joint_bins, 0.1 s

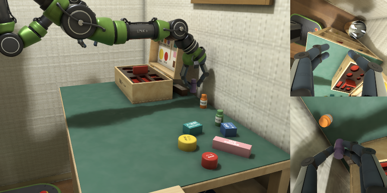R joints -3 41 49 -12 -45 -150, 793 -177 81, 13 14 -98, -94 32 -8, 18, tips 0 -18 145, 12 17 147, -12 16 146. L joints 8 -2 133 -6 -91 -173, 458 282 192, 0 -1 -100, 96 29 0, 45, tips 0 32 145, 12 -31 146, -12 -31 146. Torso joints 634. Base. Camera 263 -1071 397, 32 88 -34, 94 -34 0

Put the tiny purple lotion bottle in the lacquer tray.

128 123 140 131 121 124 5 128 128 128 128 128 128 128 128 128 128 128 128 128 128 128 92 128 128 128 128 128 128 128 128 128 128 128 128 128
